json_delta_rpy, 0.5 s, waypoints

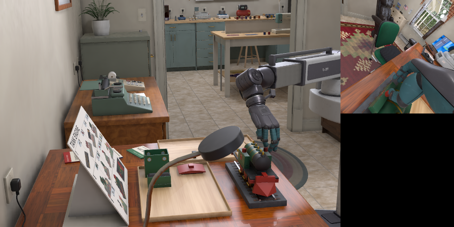R 552 390 150, 0 -1 -100, -13 99 -1, 28, tips 18 28 121, 24 70 123, 6 70 123, -9 32 78, -18 32 70. Base. Camera 1175 1698 659, -21 -94 -26, -97 23 -3

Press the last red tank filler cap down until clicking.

{"arm": {"position": {"x": 0.7, "y": 1.0, "z": -4.1}, "rotation": {"roll": 0.6, "pitch": 0.0, "yaw": 0.1}, "grip": 0.37, "thumb": {"thumb_x": -7.6, "thumb_y": -6.5, "thumb_z": 3.3}, "index": {"index_x": 0.0, "index_y": -0.2, "index_z": 0.0}, "middle": {"middle_x": -0.1, "middle_y": -0.1, "middle_z": -0.2}, "ring": {"ring_x": -0.1, "ring_y": 0.0, "ring_z": -1.3}, "little": {"little_x": 0.4, "little_y": 0.2, "little_z": 0.7}}}
